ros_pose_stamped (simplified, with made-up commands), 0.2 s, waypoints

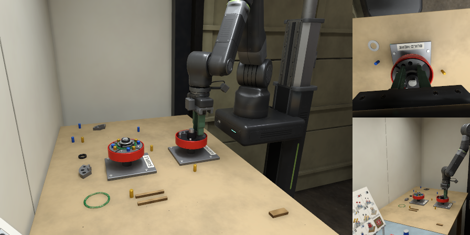R 367 147 90, 0 0 -100, -3 100 0, 26. Base. Camera 691 882 395, -30 -90 -31, -95 31 1
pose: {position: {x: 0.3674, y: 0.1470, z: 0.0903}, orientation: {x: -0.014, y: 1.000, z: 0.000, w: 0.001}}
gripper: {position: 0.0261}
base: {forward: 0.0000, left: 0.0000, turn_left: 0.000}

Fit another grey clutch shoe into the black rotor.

pose: {position: {x: 0.3677, y: 0.1472, z: 0.0901}, orientation: {x: -0.014, y: 1.000, z: 0.001, w: 0.002}}
gripper: {position: 0.0411}
base: {forward: 0.0001, left: -0.0001, turn_left: 0.001}
